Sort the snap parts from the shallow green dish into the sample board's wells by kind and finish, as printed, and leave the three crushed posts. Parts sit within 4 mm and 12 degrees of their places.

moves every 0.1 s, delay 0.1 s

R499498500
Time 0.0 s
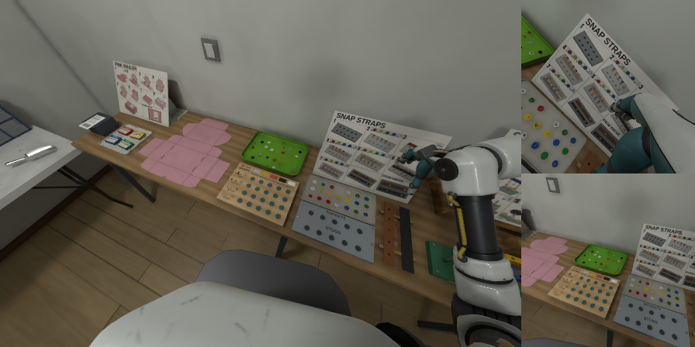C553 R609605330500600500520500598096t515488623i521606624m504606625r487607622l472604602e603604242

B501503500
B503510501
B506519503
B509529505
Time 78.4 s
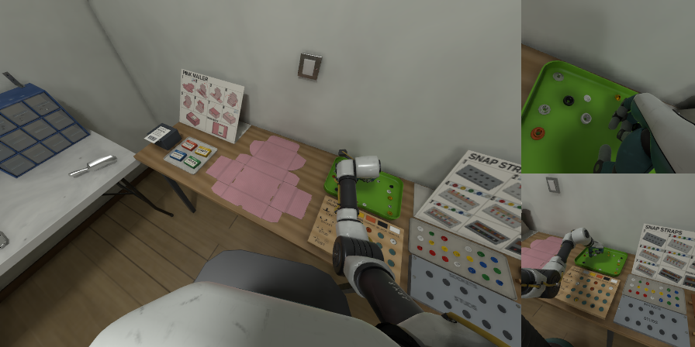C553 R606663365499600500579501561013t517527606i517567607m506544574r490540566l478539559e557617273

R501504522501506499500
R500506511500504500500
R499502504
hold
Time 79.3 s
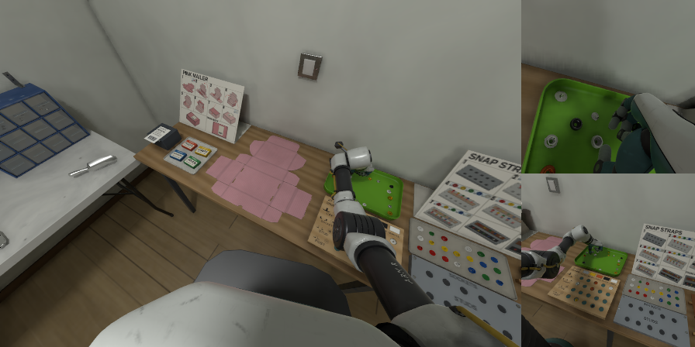C553 R607665374500600500584500554013t517527606i517567607m506544574r490540566l478539559e557606286

R498513499
R499512500
R499510499
R499506499
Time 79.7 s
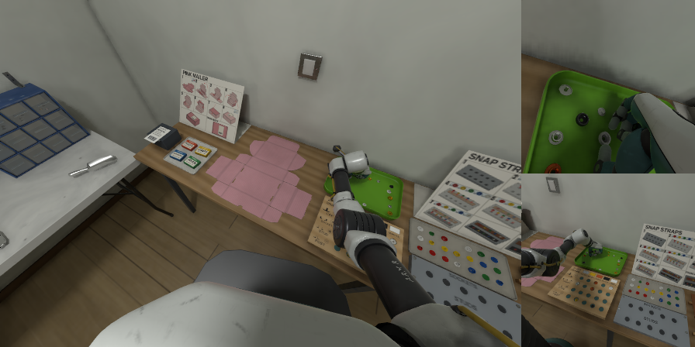C553 R607671374500600500584500554013t517527606i517567607m506544574r490540566l478539559e557605287

R499502499
hold
hold
Rt500505500i500496500
hold
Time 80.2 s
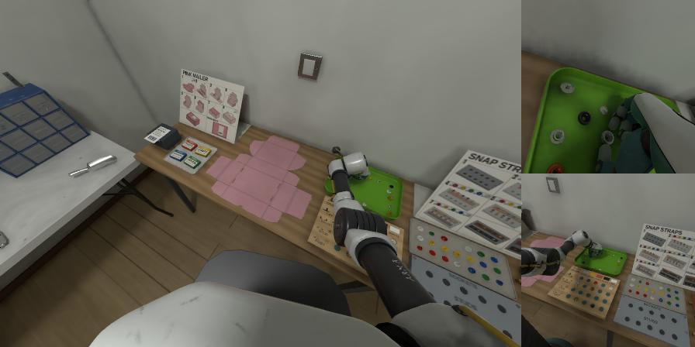C553 R607672374500600500584500554012t517527606i517566607m506544574r490540566l478539559e557604288

Ri500496500
R499499499t500502500i500496500
Rt500497500i500500501
Rt500500499i500498499m500500499r500501499l500501499
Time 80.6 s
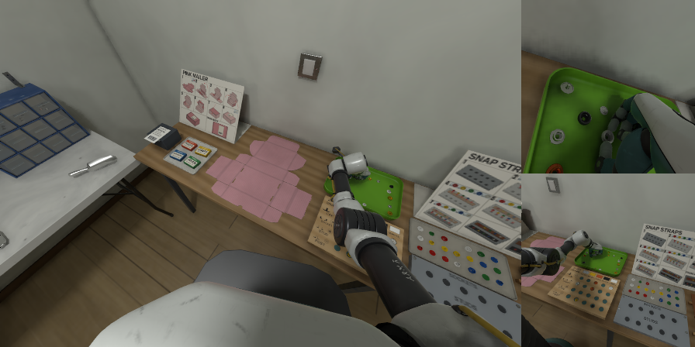C553 R607672374500600500584500554006t517532606i518563607m506543574r490540566l478539559e557604288

Rm500500497r500500497l501500497
Rt500503499i500497499
Rm500500497r500500497l501501497
Ri500497500m500500497r500500497l501501497
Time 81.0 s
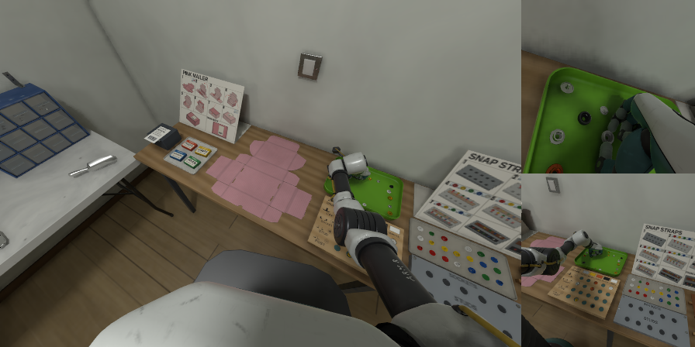C553 R607672374500600500584500554006t517531606i518562607m506544572r490540563l479539557e558604288

Rt500503499m500500497
Ri500496499m500500497r500501497l500500498
R499494499m500500497l500501499
R499485499i501496499l500501499
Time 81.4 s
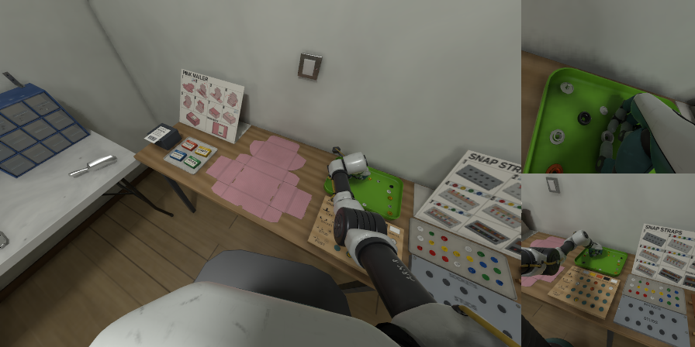C553 R607672374500600500584500554005t517532606i518561607m506544568r490540560l479540554e558604288

R500477493
R501475481
R503479467500499499500
R505486455500498500500
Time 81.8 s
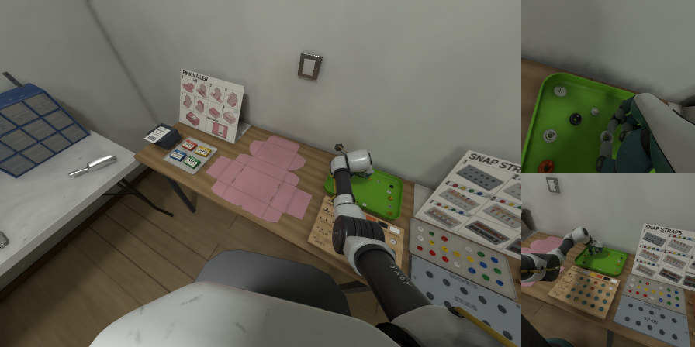C553 R607665371500600500584500554005t517532606i518561608m506544566r490541559l479541553e557610282

R506494446500498500500
R507498442500498500500m500501499r499501499
R506499441500498500500
R507499441499498500500
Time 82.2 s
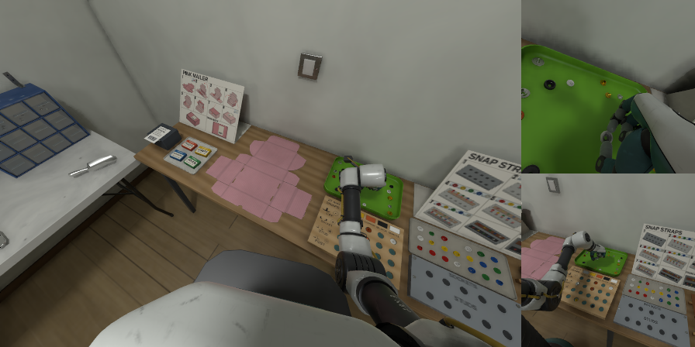C553 R610662351500600501583499556005t517532606i518561608m506544566r490541559l479541553e558623262

R507499442499498500500
R507499441500498500500
R507499441500498500500
R507499441499498500500
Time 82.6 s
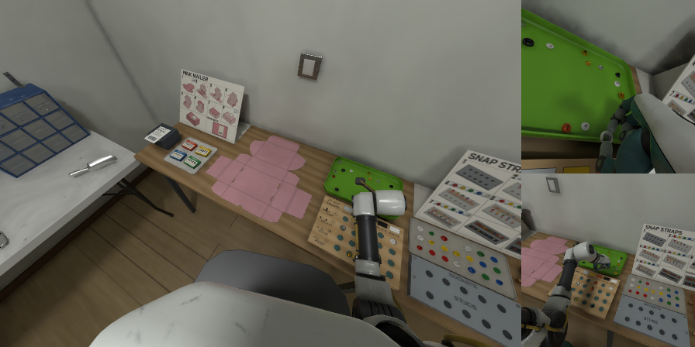C553 R613662327500600501581499559006t517532606i518561608m506545565r490542558l479541553e565628237

R507499443499498500500
R506499445
R506500448500498501500
R504503456
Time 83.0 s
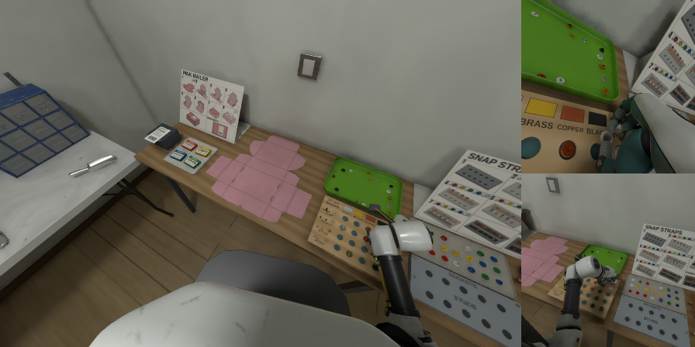C553 R616662303501600500579499561006t517532606i518561608m506545565r490542558l479541553e578621209

R503506467
R501509482
R500510494499499500500
hold
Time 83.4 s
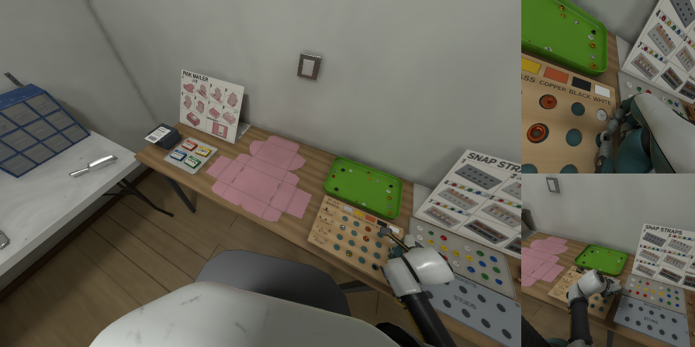C553 R617665289500600501578500562006t517532606i518561608m506545565r490542558l479541553e588608193

hold
hold
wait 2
R499499501
R499500502
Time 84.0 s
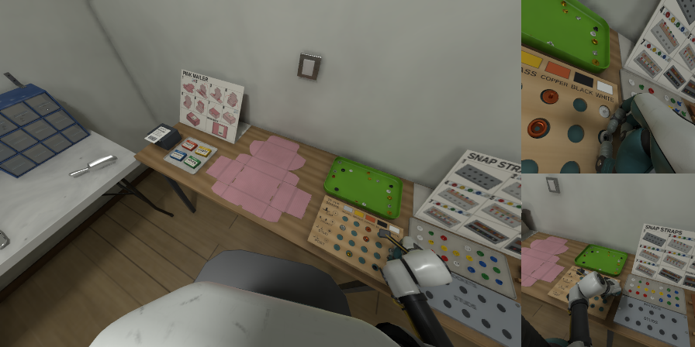C553 R617667289500600500578500563006t517532606i518561608m506545565r490542558l479541553e587609193

R500500503
hold
hold
hold
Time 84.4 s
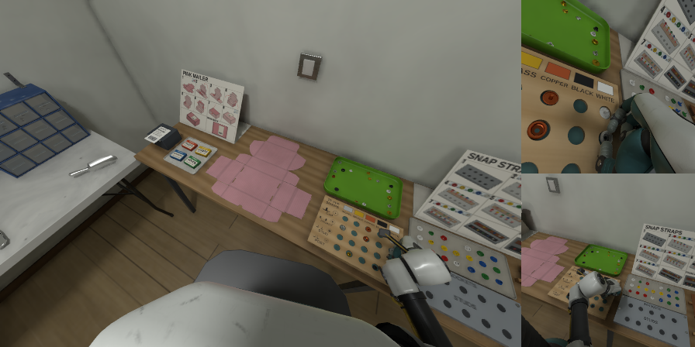C553 R618667289500600500578500563006t517532606i518561608m506545565r490542558l479541553e587610194

R499499500t501501500i500497499
Rt500501500i500499500
R499499500t500498500i500502500
R499498501t499496500i500504500
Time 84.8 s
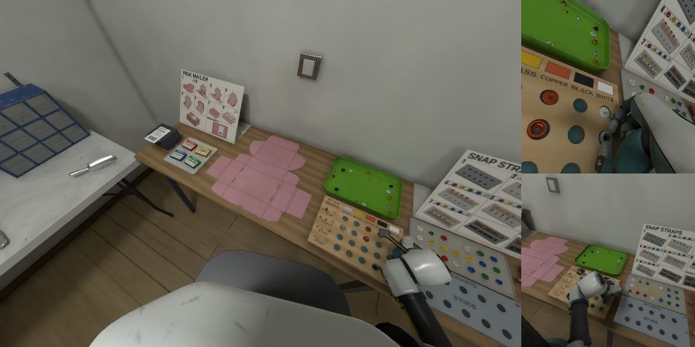C553 R618667289500600500578500563006t518532607i518561608m506545565r490542558l479541553e587610194

R498492503500501500500i500505500
R496486507500503499500m500499503r500500502l500500502
R491486519500508499500i499502500m500499505r500499505l500499504
R485492533500512500500m500499507
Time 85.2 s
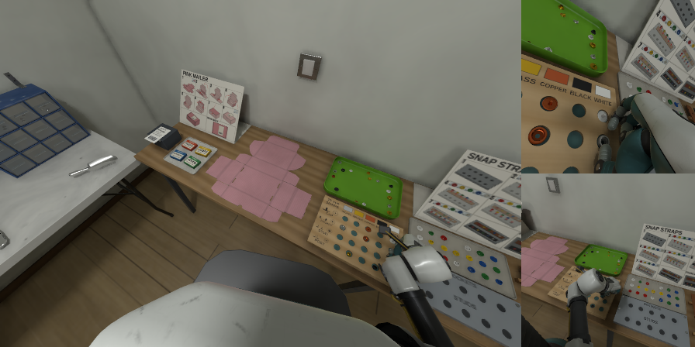C553 R617664291501600500580499560012t517528607i518566608m506544567r490542559l478541554e587610195

R479496545500516500500m500500506r500499505l500499504
R477498548500518500500l501499503
R476499550500518500500l500500502
R477499550499518500500m500500501r500500501l501500501
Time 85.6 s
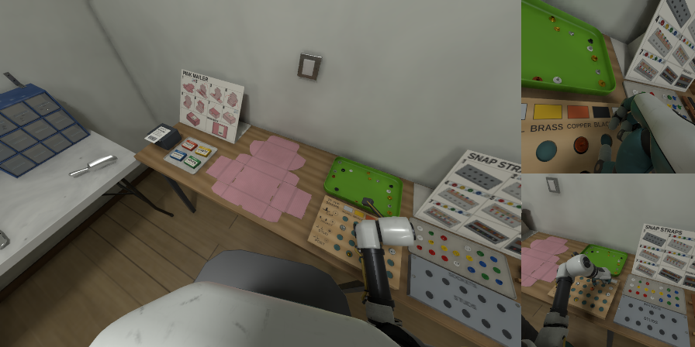C553 R609662308500600501591500540012t517528607i517566608m506543573r490540565l479539559e565628218

R477499550499519500500
R477499548500518500500
R477498548500518500500
R477498548500518500500
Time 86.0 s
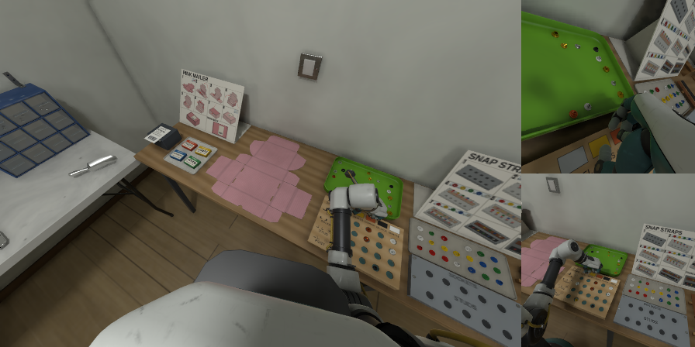C553 R600663328500600500599500515012t517528607i517566608m506543574r490540566l479539560e548629246

R477498547500518499500
R478499545500518499500
R481499540500515500500
R484501533501513500500
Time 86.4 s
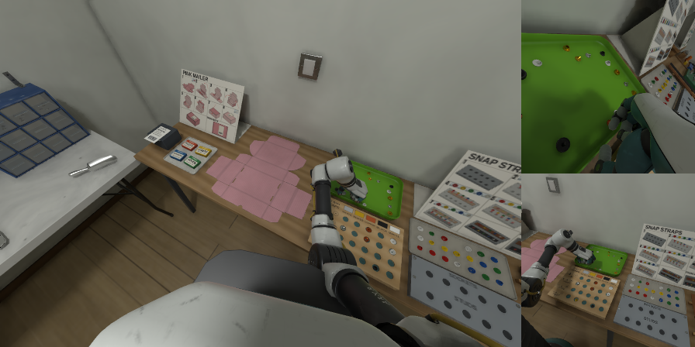C553 R591663347500600500599500490012t517528607i517566608m506543574r490540566l479539560e542620270

R488504523501509500500
R492505514500506500500
R495503506
hold
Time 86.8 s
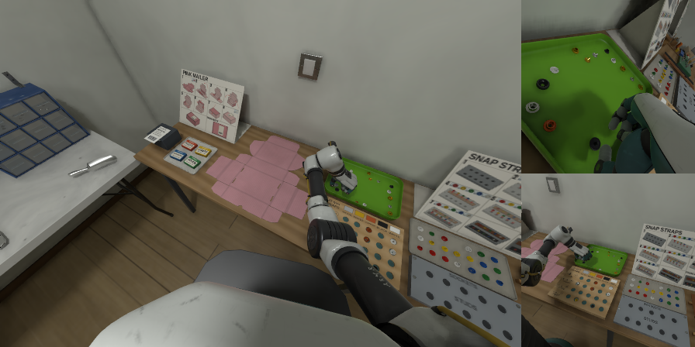C553 R587665356500600500597500478012t517528607i517566608m506543574r490540566l479539560e542611283

hold
hold
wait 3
R499499498
hold
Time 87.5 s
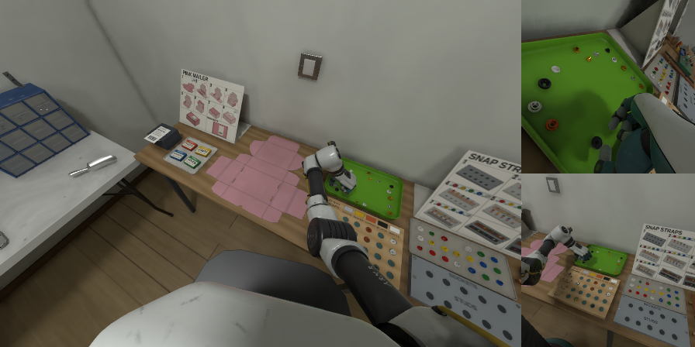C553 R587665356500600500598500478012t517528607i517566608m506543574r490540566l479539560e541610284

hold
hold
R498504500
R497509500
R497513499
